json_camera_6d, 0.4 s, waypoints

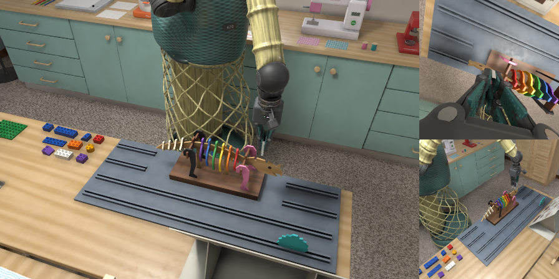R 168 7 1075, 1 75 66, -97 -15 18, 5. Base. Camera 935, -1 -75 -66
{"arm": {"position": [0.168, 0.007, 1.075], "rotation": [-0.239, 0.644, -0.727, -0.971, -0.154, 0.184], "gripper": 0.005}, "base": [0.000, 0.000, 0.000]}

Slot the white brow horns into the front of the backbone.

{"arm": {"position": [0.184, 0.029, 1.094], "rotation": [-0.320, 0.626, -0.711, -0.947, -0.200, 0.250], "gripper": 0.000}, "base": [0.000, 0.000, 0.000]}
